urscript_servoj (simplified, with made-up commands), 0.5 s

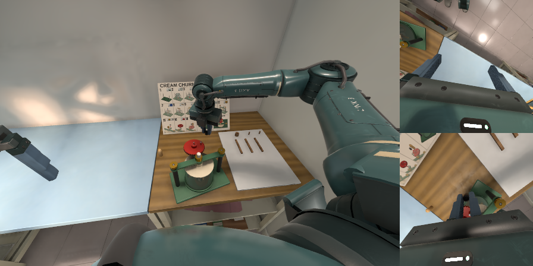R joints 101 47 -104 104 -96 86 106, 486 -240 1048, 14 -16 -98, -76 -65 0, 14. L joints 114 57 -84 122 -64 104 -111, 338 214 1201, 0 0 -100, 0 100 0, 110. Torso joints 474. Base. Camera 106 -35 1410, 69 -31 -66, -42 -91 0
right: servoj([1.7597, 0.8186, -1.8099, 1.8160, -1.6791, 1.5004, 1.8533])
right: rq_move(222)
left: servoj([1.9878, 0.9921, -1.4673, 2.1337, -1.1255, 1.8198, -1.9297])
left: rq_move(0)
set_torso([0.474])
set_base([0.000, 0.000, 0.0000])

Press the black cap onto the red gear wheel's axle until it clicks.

right: servoj([1.7861, 0.6456, -1.7470, 1.8984, -1.6110, 1.5717, 2.0900])
right: rq_move(254)
left: servoj([1.9884, 0.9899, -1.4672, 2.1325, -1.1247, 1.8201, -1.9286])
set_base([0.000, 0.000, 0.0001])
